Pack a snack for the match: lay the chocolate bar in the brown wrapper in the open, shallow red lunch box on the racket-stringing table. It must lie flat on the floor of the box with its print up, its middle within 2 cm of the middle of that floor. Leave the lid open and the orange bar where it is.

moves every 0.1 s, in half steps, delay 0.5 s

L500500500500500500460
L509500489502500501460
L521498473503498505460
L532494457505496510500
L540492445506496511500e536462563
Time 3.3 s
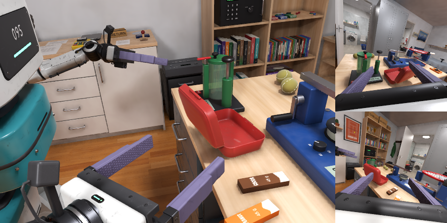C529 R503565339563507577578492437128e391588280 L492570473593512466472463412128e358577478

L543492434508496512460e563510531
L553490427507496514475e594554499
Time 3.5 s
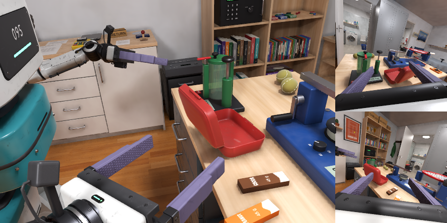C529 R503565339563507577578492437128e391588280 L493570473593512466472463411128e358577478

L558490423508494515500
L560492422510492516500
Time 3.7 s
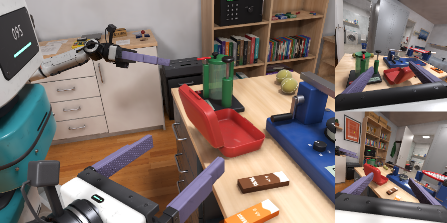C529 R503565339563507577578492437128e391588280 L496570469593515467474463411124e359575481

L558494421510492516500
L556496417510494516500
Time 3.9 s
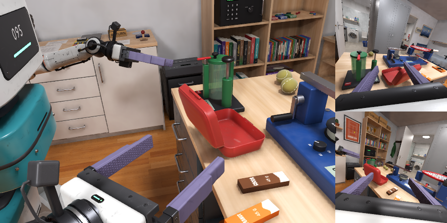C529 R503565339563507577578492437128e391588280 L500569462593520468477465409081e363571488

L555498415508494518500
L553500414508494518500
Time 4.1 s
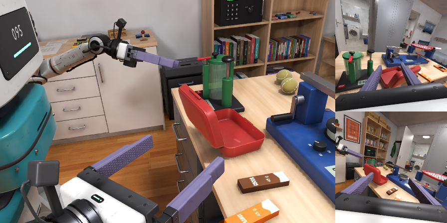C529 R503565339563507577578492437128e391588280 L506568454592525471480466408066e372577489

L551502414510494516500
L546504413508496515500e620456480
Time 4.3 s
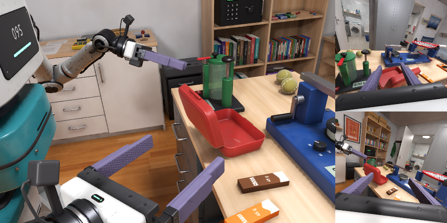C529 R503565339563507577578492437128e391588280 L513567445591532475485469406066e387583486

L543508413508496515500e617418517
L544514419508494515500e611412503
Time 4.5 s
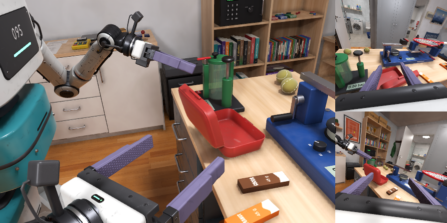C529 R503565339563507577578492437128e391588280 L519567436590538478489471405066e403587481

L544518416508496515500e598428463
L542522412508496518500e586444437
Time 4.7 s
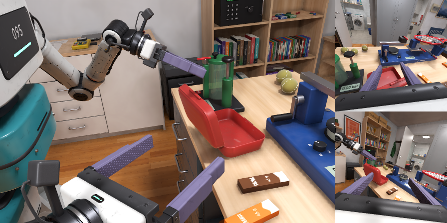C529 R503565339563507577578492437128e391588280 L525567427588545482494474404066e419589474

L540526408508496518500e577444426
L535534408508496518500e567436429
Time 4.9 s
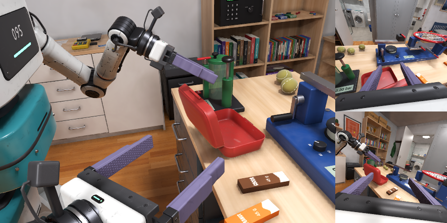C529 R503565339563507577578492437128e391588280 L530567417585550485497477403066e432585470

L529546411508496518500e556434432
L521562420507496517500e544440437
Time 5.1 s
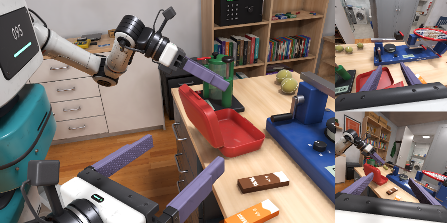C529 R503565339563507577578492437128e391588280 L535569408583555490501480402066e445575471

L511576430507496517500e531450440
L502588449505496515500e521460452
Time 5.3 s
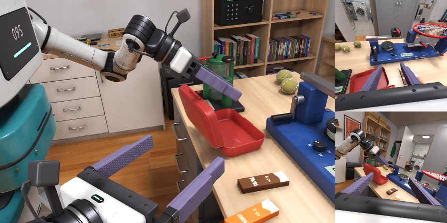C529 R503565339563507577578492437128e391588280 L539571399579561494504484401066e454569464

L496594465504496514500e513470464
L497590482502498513500e508480475
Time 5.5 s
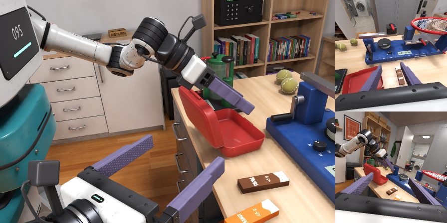C529 R503565339563507577578492437128e391588280 L543575389575566498507489401066e462562456

L500576494502498510500e502496483
L504558501501498508500e497508485
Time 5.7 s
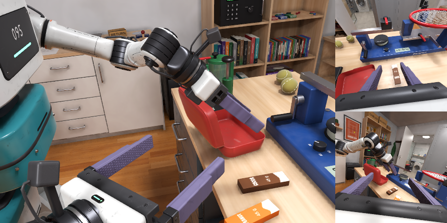C529 R503565339563507577578492437128e391588280 L545582381572570502510493401066e467555448

L506542500502500507500
L504524501
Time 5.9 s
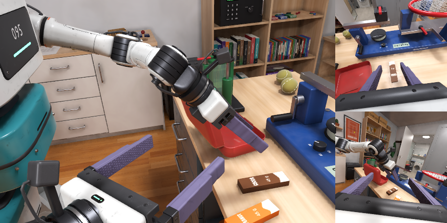C529 R503565339563507577578492437128e391588280 L546592376568573506513497401066e470550442

L501508498499500502500
L500500500
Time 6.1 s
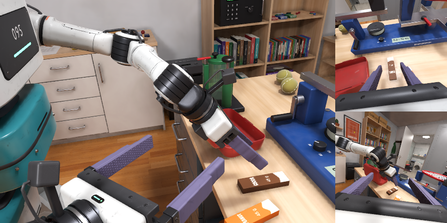C529 R503565339563507577578492437128e391588280 L546601375565575508514499401066e471547439

hold
L502502501
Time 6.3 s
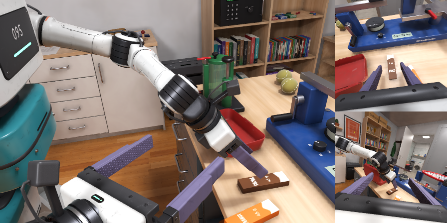C529 R503565339563507577578492437128e391588280 L546605375564577509515499401066e471548437

L510512501
L520526504
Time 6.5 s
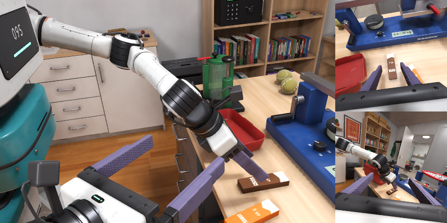C529 R503565339563507577578492437128e391588280 L547608375562578510515501401066e470549435

L526534504
L527538505
L524534503e497500485
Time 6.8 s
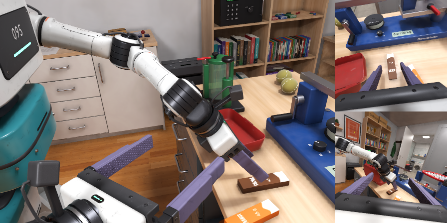C529 R503565339563507577578492437128e391588280 L547608375562578509515500401066e470549435

L520528501501502498484e502494483
L516520503e499498489
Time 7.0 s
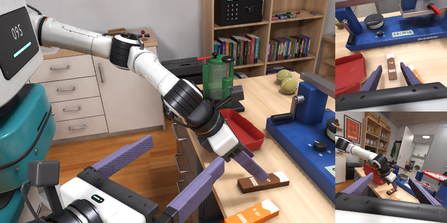C529 R503565339563507577578492437128e391588280 L548609375562578509515500401066e470549435

L507516501498500499500e498502496
L504510501
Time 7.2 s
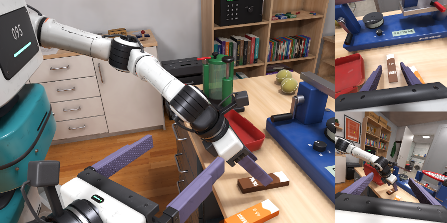C529 R503565339563507577578492437128e391588280 L550613376562578509515500401066e470551433

hold
L500500500
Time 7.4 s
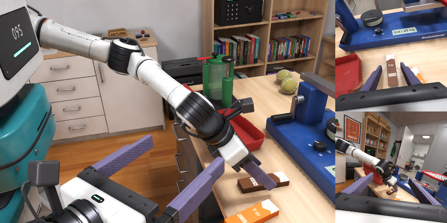C529 R503565339563507577578492437128e391588280 L553617376562578509515500401066e470551431

L497500500500500500460
L499500502500500500460
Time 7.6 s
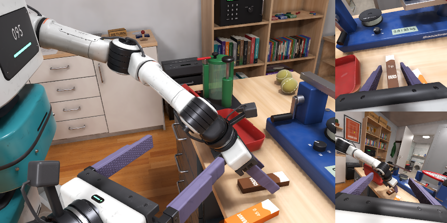C529 R503565339563507577578492437128e391588280 L555619376562578509514501401066e470551429

L500500500500500500466
hold
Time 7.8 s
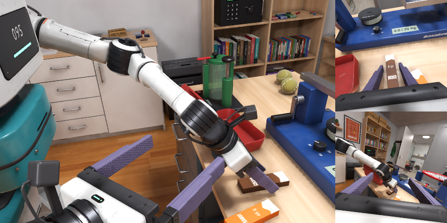C529 R503565339563507577578492437128e391588280 L555621376563577509514500401050e469551429

hold
hold
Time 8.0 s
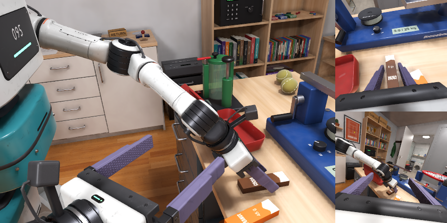C529 R503565339563507577578492437128e391588280 L556621376563577509514500401050e469551429

hold
hold
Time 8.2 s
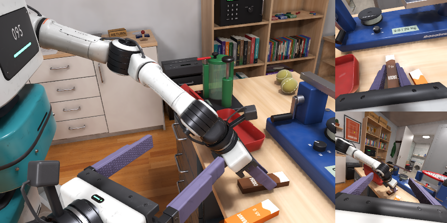C529 R503565339563507577578492437128e391588280 L555621376563577509514500401034e469551429

L500482497500502500500
L500462494500506500500
L512446492502516501500
L525438493502528501500
L533438502499534502500
L534446513497536500500
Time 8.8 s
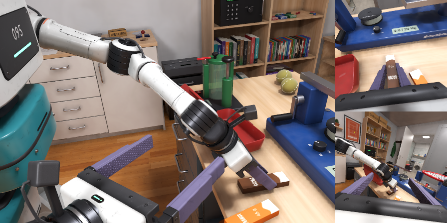C529 R503565339563507577578492437128e391588280 L555621376563577509514500401034e469551429

L530456523498536499500
L523462531500536500500
